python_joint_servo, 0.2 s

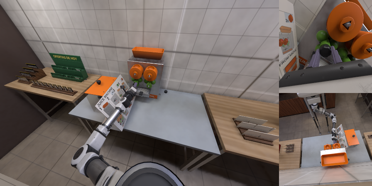R joints -82 58 88 98 7 -13 63, 899 228 228, 100 -4 1, -3 -61 80, 35. Torso joints 675. Base. Camera 252 20 716, 74 19 -65, 24 -97 0
arm.servo_j([-1.423, 1.004, 1.530, 1.714, 0.121, -0.233, 1.101])
arm.gripper.move(0.035)
torso.move(0.675)
base.move(0.000, 0.000, 0.000)

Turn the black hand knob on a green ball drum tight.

arm.servo_j([-1.424, 1.072, 1.593, 1.711, 0.361, -0.258, 1.302])
arm.gripper.move(0.025)
